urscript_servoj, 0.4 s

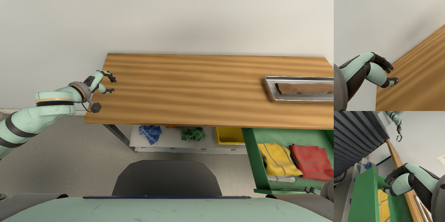R joints 55 124 -145 112 10 72 -29, 76 -458 864, 30 15 -94, 54 79 29, 11, tips 13 29 104, 18 51 105, 3 53 105. L joints 14 64 -19 138 37 -61 79, 447 210 960, 39 -30 -87, -90 9 -43, 23, tips 13 -21 104, 18 -57 105, 4 -57 105. Torso joints 248. Base. Head 0 55. Camera 122 0 1355, 47 0 -88, 0 -100 0
servoj([0.9535, 2.1699, -2.5298, 1.9510, 0.1678, 1.2551, -0.5109]) # right
rq_move(222) # right
set_thumb([0.013, 0.029, 0.104]) # right
set_index([0.018, 0.051, 0.105]) # right
set_middle([0.003, 0.053, 0.105]) # right
servoj([0.2473, 1.1104, -0.3396, 2.4112, 0.6481, -1.0610, 1.3799]) # left
rq_move(181) # left
set_thumb([0.013, -0.021, 0.104]) # left
set_index([0.018, -0.057, 0.105]) # left
set_middle([0.004, -0.057, 0.105]) # left
set_torso([0.248])
set_base([0.000, 0.000, 0.0000])
set_head([0.0007, 0.9586])

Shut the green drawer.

servoj([0.5563, 1.7583, -2.5726, 1.8583, 0.3587, 1.9072, -1.2031]) # right
rq_move(244) # right
set_thumb([0.013, 0.034, 0.103]) # right
set_index([0.018, 0.046, 0.104]) # right
set_middle([0.003, 0.048, 0.105]) # right
servoj([0.2456, 1.1091, -0.3407, 2.4099, 0.6449, -1.0590, 1.3786]) # left
set_torso([0.249])
set_head([-0.0009, 0.9591])
